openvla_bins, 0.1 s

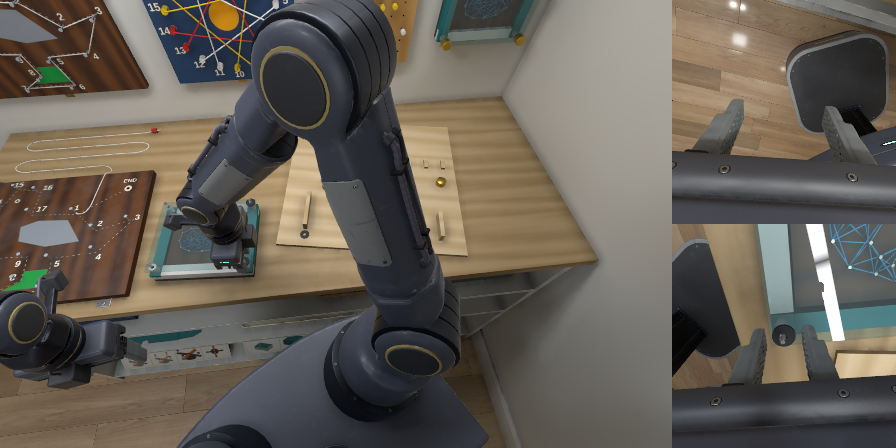R -196 74 686, 0 52 85, -5 -85 52, 32. L -361 224 530, 0 53 85, 96 -23 14, 72. Base. Head -36 58. Camera 690, 0 -53 -85

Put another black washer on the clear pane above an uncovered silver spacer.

128 127 125 128 128 128 75 128 128 128 128 128 128 168 128 128 128 128 128
